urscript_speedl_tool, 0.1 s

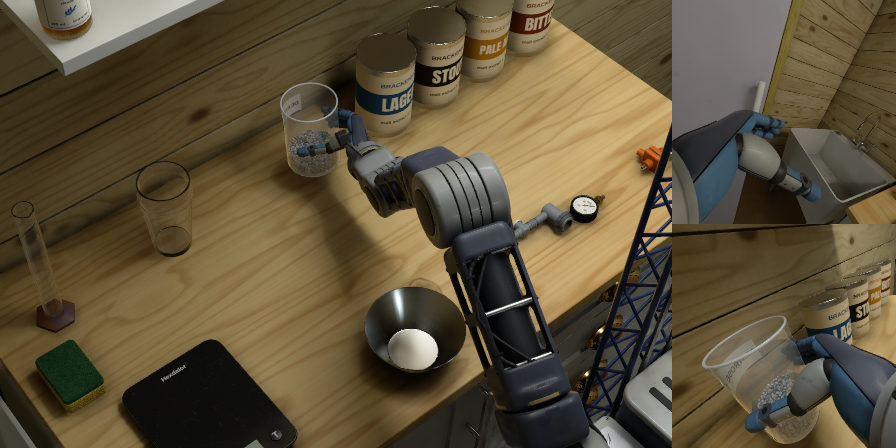R -22 1297 1301, -84 35 41, 43 0 90, 81, tips 13 -15 100, 18 83 106, 3 82 106, -11 82 103. L 35 1079 253, -61 37 70, 76 4 65, 81, tips 13 10 103, 18 -89 104, 3 -89 105, -11 -90 102. Camera 2310, 1 76 65, 100 -1 0

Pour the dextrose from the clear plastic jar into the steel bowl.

speedl(in_tool([0.001, -0.133, -0.189, 0.78, -0.22, -0.61]), a=5) # right
rq_move(34) # right
set_thumb([0.000, 0.000, 0.000]) # right
set_index([0.000, 0.000, 0.000]) # right
set_middle([0.000, 0.000, 0.000]) # right
set_ring([-0.001, 0.012, -0.005]) # right
speedl(in_tool([-0.001, 0.001, -0.005, 0.00, 0.00, 0.00]), a=5) # left
rq_move(0) # left
set_thumb([0.000, 0.000, 0.000]) # left
set_index([0.000, 0.000, 0.000]) # left
set_middle([0.000, 0.000, 0.000]) # left
set_ring([0.000, 0.000, 0.000]) # left
